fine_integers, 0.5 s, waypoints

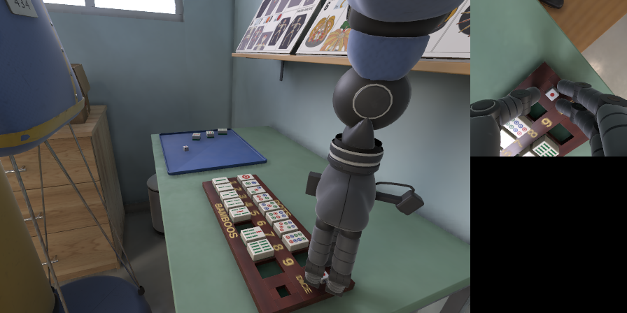R 627 -430 837, 0 0 -100, -66 -75 0, 22, tips 0 -23 176, 15 22 178, -15 22 178. Camera 406 -655 1141, 25 88 -40, 96 -26 3
62685,-42983,83722,-29385,11021,-26,2232,0,-2323,17648,1517,2155,17802,-1517,2164,17798

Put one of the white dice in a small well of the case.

62585,-42761,85084,-29384,11023,-21,1878,0,-2084,17551,1517,2047,17698,-1517,2018,17748
